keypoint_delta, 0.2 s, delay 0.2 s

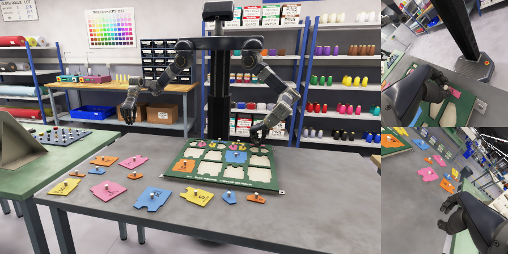R -335 391 1231, -1 100 0, -26 0 -97, 22, tips 15 28 124, 23 65 125, 6 66 125, -10 40 66, -22 39 60. L 351 479 1116, -1 100 2, 65 3 -76, 3, tips 16 -37 125, 24 -59 126, 6 -52 125, -10 -42 60, -22 -40 54. Base. Camera 513, 0 33 94, 100 1 0

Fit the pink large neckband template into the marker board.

R500500500499500497501500505t500501500i500499500m500501500r499500500l500500500 L500501499505499496494499508t500506501i500496500m501496500l501500499 B500500500
